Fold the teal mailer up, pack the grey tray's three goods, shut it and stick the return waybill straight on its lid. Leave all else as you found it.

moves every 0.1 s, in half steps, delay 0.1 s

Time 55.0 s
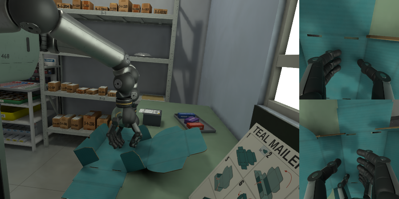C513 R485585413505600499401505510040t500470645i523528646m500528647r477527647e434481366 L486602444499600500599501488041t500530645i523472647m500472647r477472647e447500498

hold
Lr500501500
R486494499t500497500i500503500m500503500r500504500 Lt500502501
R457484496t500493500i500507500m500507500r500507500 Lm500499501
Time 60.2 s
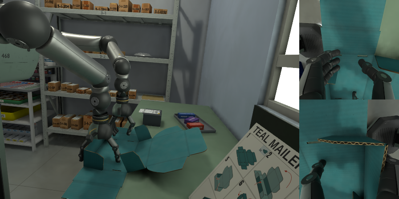C513 R462602414502600500401502511121t500430645i523569647m500568647r477569647e433490357 L476595458500600499599500488047t500533645i523469647m500469647r477470647e445490519

L477502482
Rt500508502 L503498508500498496500r500499500
Rm500498500 L529492531497500480500r500496500
L542484551497500471500r500496500
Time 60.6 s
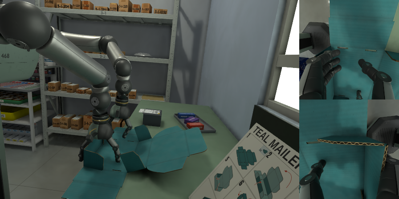C513 R462602414502600500401502511121t500430644i523569647m500568647r477568647e433490358 L473595455494600500599506489046t500533645i523469647m500469647r477473647e446491511

L537478569496500468500r500496500
Rt500508503 L522476574497502475500
L509476564500508489500r500499500
L504476545502518501500
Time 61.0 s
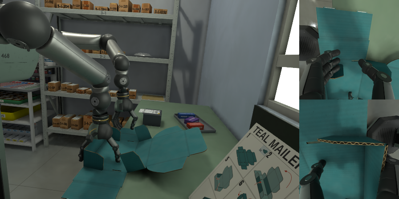C513 R462602414502600500401502511120t500430645i523569647m500567646r477568647e433491358 L480590469513599498598487487046t500533645i523469647m500469647r477469647e442487528

Ri500497501m500500501 L502478516502528505500
Ri500497501 L503478497502534505500
Ri500497500 L504478489504536506500
L504476489504536506500
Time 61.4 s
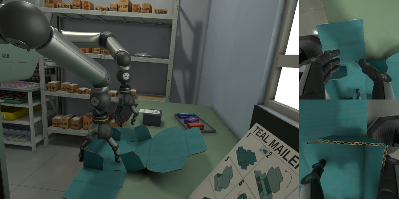C513 R462602414502600500401502511121t500430645i523568647m500569647r477568647e433491358 L481586473510600497594490466046t500533645i523469647m500469647r477469647e440484532

L504476489504534506500
Rt500508502 L506478491504534506500
Ri500501500 L506478490502536505500
L506480490502536505500
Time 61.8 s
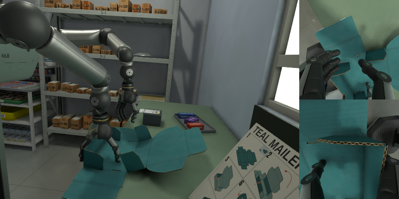C513 R462602414502600500401502511121t500430645i523566647m500569647r477568647e433491358 L482580470504600498581495442046t500533645i523469647m500469647r477469647e441480528

L511482489504536506500
Rm500498500 L512484487503534503500
L515486484501536503500
Rm500498500r500498500 L519490486501536503500
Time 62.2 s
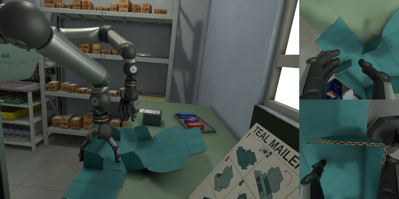C513 R462602414502600500401502511120t500430645i523568646m500568647r477568647e433490358 L484577468501600499563499422046t500533645i523469647m500469647r477469647e442476523

L521492485502536501500
L524494484500536500500
Ri500500501 L527496485500534500500
Rm500499501r500499501 L528498483501534498500
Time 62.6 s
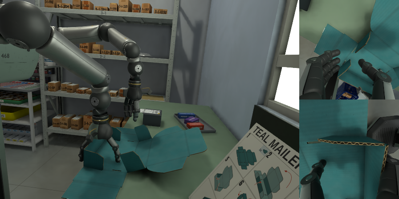C513 R462602414502600500401502511120t500430645i523568646m500568646r477567646e433490358 L489575465499600500539500408046t500533645i523469647m500469647r477469647e444474516

L528500483501536498500
Rr500499501 L530500484500536500500
L528500483498536499500
Ri500497501 L528500483500536500500
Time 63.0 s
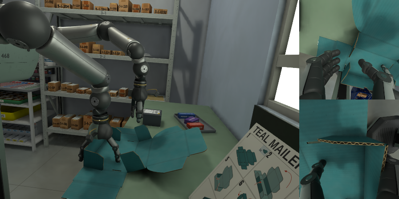C513 R462602414502600500401502511120t500430645i523570647m500568647r477568647e433490358 L496575461500600500513500401046t500533645i523469647m500469647r477469647e445474508

L530500484500536500500
L525500486500528500500
Ri500497501m500498501 L511500494500514500500
hold
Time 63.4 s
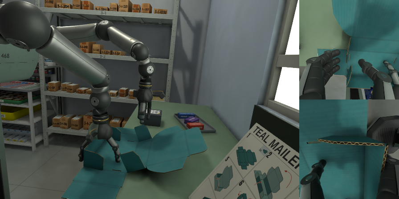C513 R462602414502600500401502511121t500430645i523569647m500568647r477568647e433490358 L502575458499600500489500401046t500533645i523469647m500469647r477469647e445474500

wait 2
Ri500497500
hold
Rt500508503 L502502501
hold
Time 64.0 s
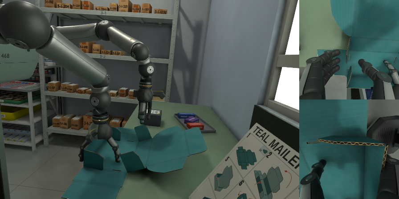C513 R462602414502600500401502511121t500430645i523567647m500568647r477568647e433490358 L502575458499600500489500401046t500533645i523469647m500469647r477469647e445474499

L500502500
Ri500500501
Rm500497500
Ri500500501 L499510502t500496500i500503500m500503500r500503500
Rt500507502 L499530504t500493500i500507500m500507500r500507500
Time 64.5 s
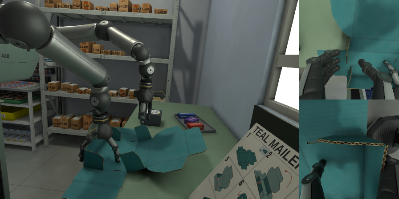C513 R462602414502600500401502511120t500430645i523568647m500568647r477568647e433490358 L502575458499600500489500401046t500533645i523469647m500469647r477469647e446474499

Ri500499500m500499501 L500546504501500498500t500490500i500510500m500510500r500510500e506538500
Ri500499500m500500501 L501550507t500488500i500511500m500511500r500511500e506542500
Rm500500501 L500540506t500497499i500501500m500501500r500501500e504534500
Rt500507501 L499518502t500488496i500505498m500506498r500505498
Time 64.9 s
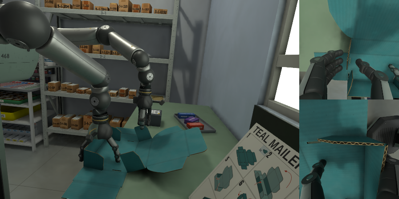C513 R462602414502600500401502511119t500430645i523568647m500567647r477568647e433490358 L502584459500600500489500401028t500524645i523478647m500478647r477478647e447481499

Rm500499500 Lt500497500i500502500m500503500r500503500
Lt500497500i500504500m500504500r500504500
Li500503501m500502501r500503501
Lt500494498i500503499m500503499r500503499
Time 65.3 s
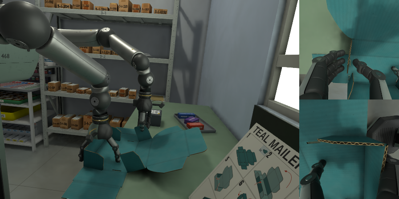C513 R462602414502600500401502511120t500430645i523568647m500568646r477568647e433491358 L502586459500600500489500401018t500518644i523481646m500482646r477482646e447483500

Lt500487495i500506498m500507498r500506498
Lt500499501i500502500m500502500r500502500
Lt500500502i500502501m500503501r500502501
Lt500501503i500502501m500502501r500502501
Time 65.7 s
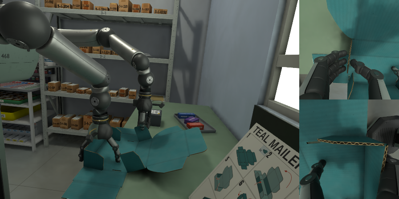C513 R462602414502600500401502511120t500430645i523568646m500568646r477568647e433491358 L502586459500600500489500401006t500511642i523486645m500487645r477486645e447483500

Lt500498501i500504500m500504500r500504500
Lt500496500i500504500m500505500r500504500
Lt500496500i500504500m500505500r500504500
Lt500496500i500504500m500505500r500504500
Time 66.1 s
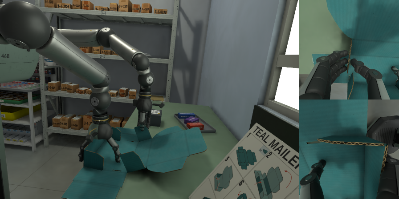C513 R462602414502600500401502511120t500430645i523568646m500568646r477568647e433491358 L502586459500600500489500401004t500512645i523489646m500490646r477489646e447483500

Lt500498500i500504500m500501500r500504500
Rt500508503r500498501 Lt500501500i500504500r500502500
Rm500500501 Lt500495498i500502499m500504499r500502499
Lt500486493i500505497m500508496r500506497
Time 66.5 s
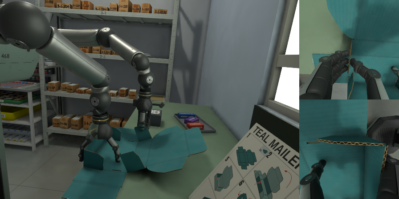C513 R462602414502600500401502511120t500430645i523568646m500568646r477568647e433491358 L502586459500600500489500401001t500511645i523493647m500492647r477492647e447482500

Rm500499501 L500502500t500478488i500509495m500512494r500510495
Ri500498501 Lt500478487i500510495m500512494r500511495
L493500501499500491500t500479488
Rm500497501 L478500502497498475500
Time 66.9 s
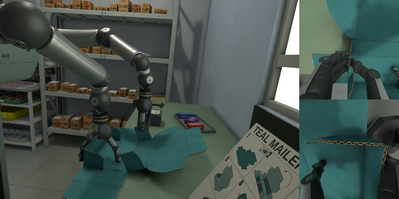C513 R462602414502600500401502511122t500430645i523568647m500570647r477568647e433491358 L502586459500600500489500401000t500508644i523494646m500493646r477493646e447483500

Rt500508502 L467500502494498465500t500480489
L464502503495500464500
Ri500499500r500498500 L465504501496500462500
L466508499496500462500
